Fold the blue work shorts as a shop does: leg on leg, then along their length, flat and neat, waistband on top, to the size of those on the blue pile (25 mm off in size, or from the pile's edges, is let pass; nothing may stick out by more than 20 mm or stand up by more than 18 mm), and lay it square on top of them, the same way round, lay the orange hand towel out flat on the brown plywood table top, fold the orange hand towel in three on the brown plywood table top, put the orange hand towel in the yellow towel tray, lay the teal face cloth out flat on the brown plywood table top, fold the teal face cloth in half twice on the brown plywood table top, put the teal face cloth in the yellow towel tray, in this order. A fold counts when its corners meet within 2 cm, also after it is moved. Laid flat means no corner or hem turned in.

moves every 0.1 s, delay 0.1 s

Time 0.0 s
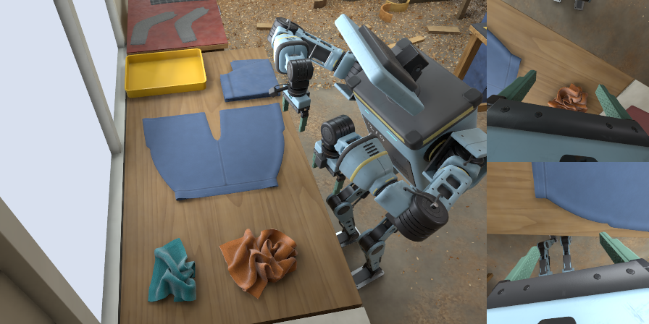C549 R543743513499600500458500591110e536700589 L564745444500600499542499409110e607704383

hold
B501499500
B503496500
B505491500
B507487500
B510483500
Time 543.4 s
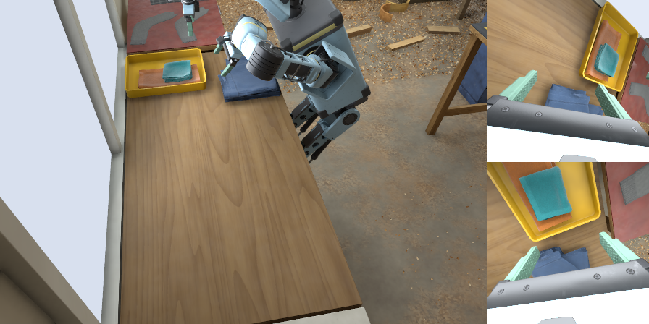C549 R438738669499600505496495600110e482703726 L474739594450586512471471591108e515681514

R504494505500500499500e504494504 L503496492e499508494
Re502496501
L500500500500500499500
hold
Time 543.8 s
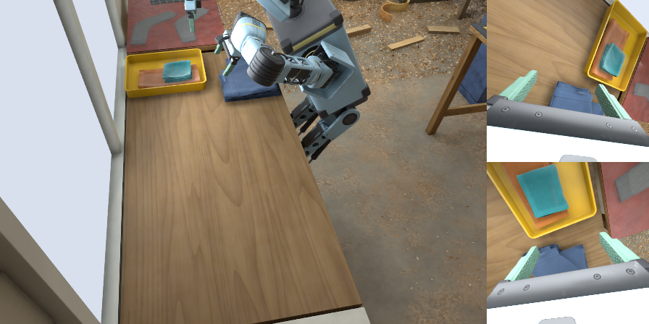C549 R440736671500600505496495600110e484700728 L475738591455589510468474591108e516684510

hold
hold
hold
hold
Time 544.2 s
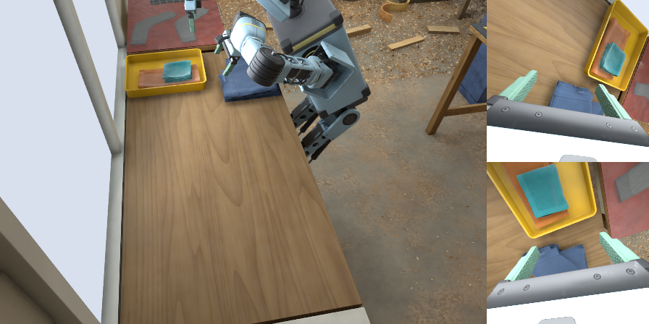C549 R440736671500600505496495600110e484700728 L475737591456589510468474591108e516684510

hold
hold
hold
hold
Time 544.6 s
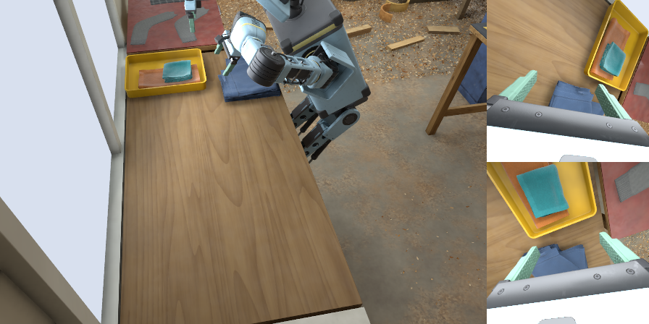C549 R440736671500600505496495600110e484700728 L475737591456589510468474591108e516684510

done
